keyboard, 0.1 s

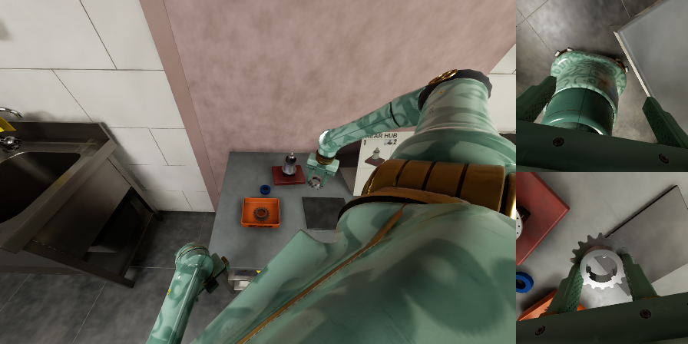R 251 567 480, 1 100 -1, 90 -1 -44, 49. L -150 652 119, 0 100 0, 73 0 69, 110. Base. Camera 696, 0 73 68, 100 0 0

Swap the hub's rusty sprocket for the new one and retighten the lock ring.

R> a7 r9 w13 e1 x10
